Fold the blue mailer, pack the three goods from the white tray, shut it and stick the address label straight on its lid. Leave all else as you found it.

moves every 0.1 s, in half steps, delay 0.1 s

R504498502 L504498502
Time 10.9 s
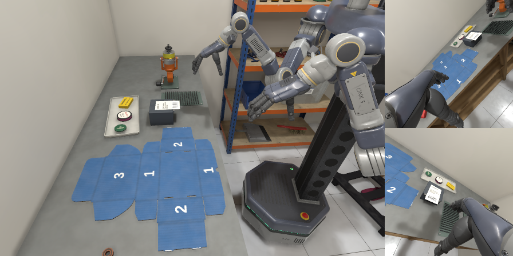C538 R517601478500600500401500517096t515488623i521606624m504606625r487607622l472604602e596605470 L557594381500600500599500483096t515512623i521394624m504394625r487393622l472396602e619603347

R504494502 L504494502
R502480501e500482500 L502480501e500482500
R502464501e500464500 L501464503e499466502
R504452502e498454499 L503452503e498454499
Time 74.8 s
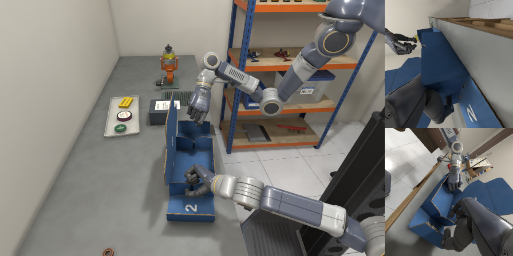C538 R503628421473596494494493400023t515519607i517571608m507544569r490540561l479539555e580617440 L491649358418557498503501400000t515466607i520452607m507454561r490458556l478458551e600621299

R495488522466488503500t502502499i500502500m499500504r500501504
R495492522466488503500m500500503l500500502
R495494522466488503500r500500502
R493496521466488503500
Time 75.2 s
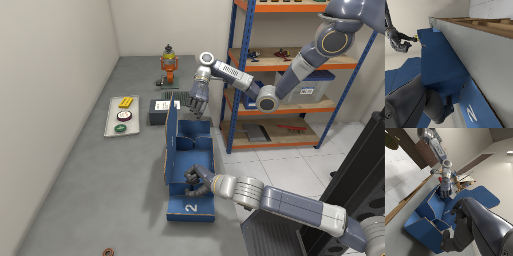C538 R503625425472590467504467406025t516519606i516575608m506543574r490540565l479539558e577615443 L491649358418557498503501400000t515466607i520452607m507454561r490458556l478458551e600621299

R494498519468488504500r500500501l500501501
R496500514479492504500
hold
hold
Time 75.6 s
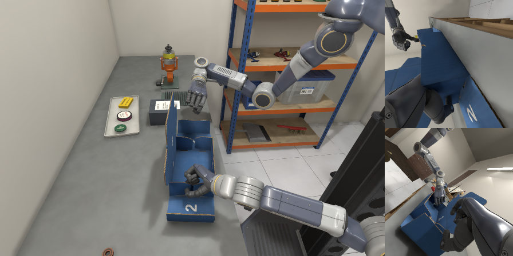C538 R502624428473581448512449415024t516520606i516575608m506543574r490540566l478539560e574613446 L491649358418557498503501400000t515466607i520452607m507454561r490458556l478458551e600621299

hold
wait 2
R501502498
hold
hold
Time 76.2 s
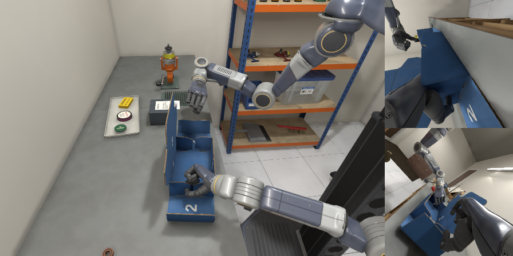C538 R502624427473581448512449415024t516520606i516575608m506543574r490540566l478539560e574613446 L491649358418557498503501400000t515466607i520452607m507454561r490458556l478458551e600621299

R498500499
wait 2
Rt500498503i500502504m500500503
Rt502492512i500511513m499501518r500496509l501499503
Rt502481517i502523516m498519540r498509538l501499522
Rt498474512i503525510m498550544r497544554l498520545
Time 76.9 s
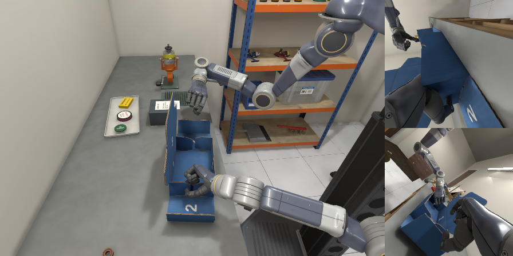C538 R502624427473581448512449415029t517517611i516579615m506543581r490539569l479539560e575613446 L491649358418557498503501400000t515466607i520452607m507454561r490458556l478458551e600621299

Rt499479505i505514503m499558529r497562541l491554541
Rt499488500i503504500m500542509r499551515l492559519
Rt499495499i502502499m500519500r501527500l496537499
Rr500512498l501514495
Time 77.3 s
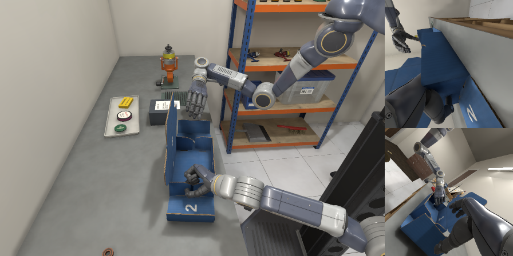C538 R502624427473581448512449415096t517490624i521603625m504601626r487595623l472586610e575613446 L491649358418557498503501400000t515466607i520452607m507454561r490458556l478458551e600621299

Rr500506499l501509495
Ri500501500
hold
hold
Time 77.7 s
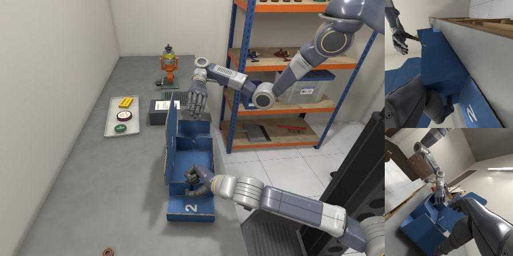C538 R502624427473581448512449415096t515488623i521606624m504606625r487607622l473602604e575613446 L491649358418557498503501400000t515466607i520452607m507454561r490458556l478458551e600621299

hold
Rl499502499
hold
R498504499
R496528494497500503500
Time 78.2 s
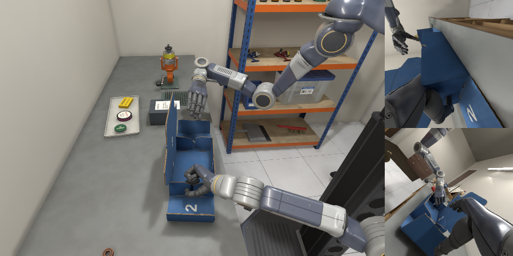C538 R502624427473581448512449415096t515488623i521606624m504606625r487607622l472604602e575613446 L491649358418557498503501400000t515466607i520452607m507454561r490458556l478458551e600621299

R495558487491498507500
R496572485486496507500
R494570489487496505500
R492554488490496504500
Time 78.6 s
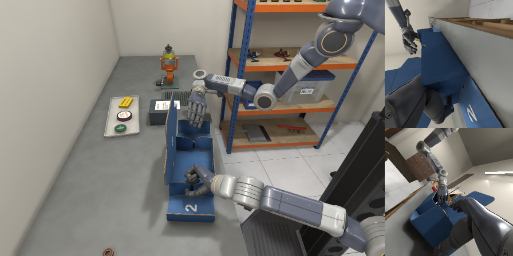C538 R501636424471575441516443419096t515488623i521606624m504607625r487607622l472604602e576614445 L491649358418557498503501400000t515466607i520452607m507454561r490458556l478458551e600621299

R491538485493496501500
R493516482494496499500
R495496476493498501500
R496478474493498501500
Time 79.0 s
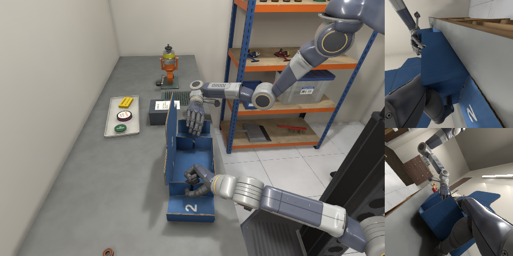C538 R500642421471571436519438424096t515488623i521606624m504607625r487607622l472604602e573612445 L491649358418557498503501400000t515466607i520452607m507454561r490458556l478458551e600621299

R499466478494498499500
R499464478
R498466473496498500500e506506496
R498470469496498500500t500502501
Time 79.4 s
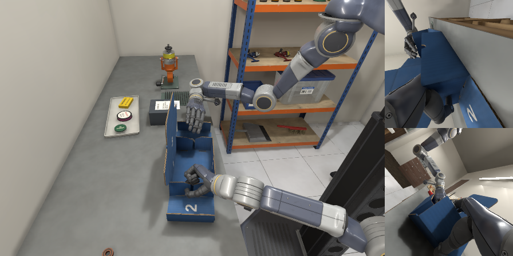C538 R500635415472568433520436426096t515486622i521606624m504607625r487607622l472604602e574613442 L491649358418557498503501400000t515466607i520452607m507454561r490458556l478458551e600621299

R497474466496498500500
R496480464494498499500t500504501
R498486464
R499494467496498500500t500505501
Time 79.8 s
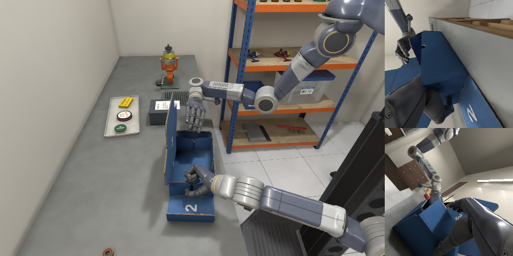C538 R499629408473566430521433429096t515486622i521606624m504607625r487607622l472604602e575614440 L491649358418557498503501400000t515466607i520452607m507454561r490458556l478458551e600621299

R497500471496498500500t500505502
R496504479496500500500
R497506486
R499506493
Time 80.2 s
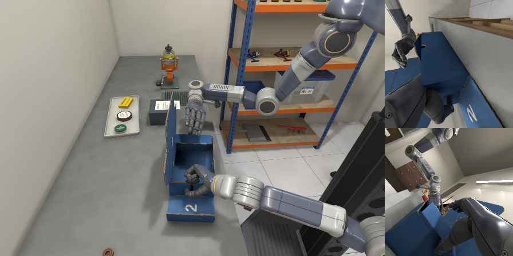C538 R499629403473564428522431430096t514488623i521606624m504607625r487607622l472604602e575615438 L491649358418557498503501400000t515466607i520452607m507454561r490458556l478458551e600621299

hold
hold
Rt502502501i500497501m500496500r500498500l500498501
Rm500492501r500492502l499493504
Rt501497499i501492502m499492501r498492502l498493504
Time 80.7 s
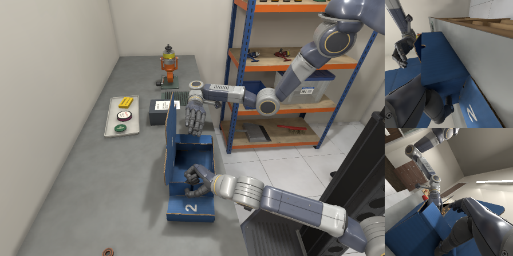C538 R499629402473564428522432430096t514487623i521604625m504604625r487605622l472603603e576615438 L491649358418557498503501400000t515466607i520452607m507454561r490458556l478458551e600621299

Ri504491502m498494501r496491502l498493503
Rt502507502i503491502m498492500r497491501l498493503
Rt502506502i501491501m499492500r498491501l498492503
Rt503518504i500492501m500493500r499491501l499492502
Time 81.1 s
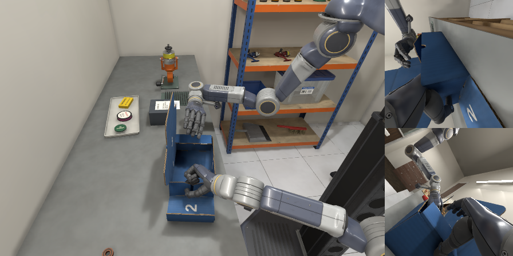C538 R499629402473564428522431431093t515485622i524594627m502594626r484593624l469593608e576615438 L491649358418557498503501400000t515466607i520452607m507454561r490458556l478458551e600621299

Rt503519505i500492501m500494501r500492500l499492502
Rt503518504i499492500m500494500r501492500l499492502
Ri499492500m500494500r501492500l499492501
Ri499492500m501494500r501492499l500492501
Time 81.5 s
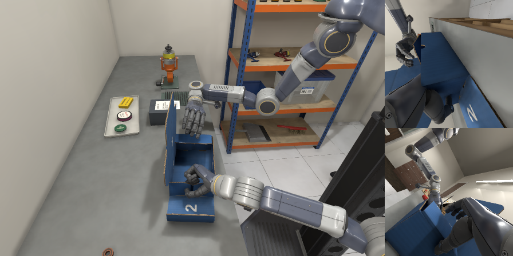C538 R499629403473564429522432430078t515491624i524582628m502585626r484583625l467582611e575615438 L491649358418557498503501400000t515466607i520452607m507454561r490458556l478458551e600621298

Ri499492500m501495501r501492499l500492501
R501502492500498500500i499492500m500495501r501492499l500492500
R501508487505500498500i499492499m500494500r501492499l501492500
R498512484512504498500i500492499m500494500r501492498l502493500
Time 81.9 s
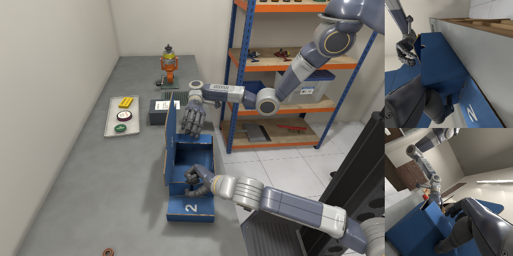C538 R499629403472565430522433429069t515491624i522572628m503579627r485572624l467571612e575615438 L491649358418557499502501400000t515466607i520452607m507454561r490458556l478458551e600621298

R499514482516506498500i500492499m500494500r501492498l502493499
R498516480518506499500i499492498m500494499r501493498l503493499
R499518478519506502500i499492498m501493499r501494499l503494499
R500520478521506502500i499492498m501494499r501494499l503494499
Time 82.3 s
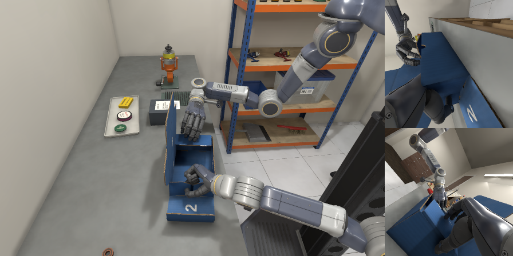C538 R498632402469574441517443419060t515492624i522562626m503571627r487562621l470562611e578617437 L491649358418557498503501400000t515466607i520452607m507454561r490458556l478458551e600621299

R500522478520506504500i500493498m500494499r501495499l502495499
R498526480518506503500i500493498m500494499r501494499
R498526484518506503500i500493498m500494499r501494498l501498499
R497526486517508505500i499494498m500494499r500494498
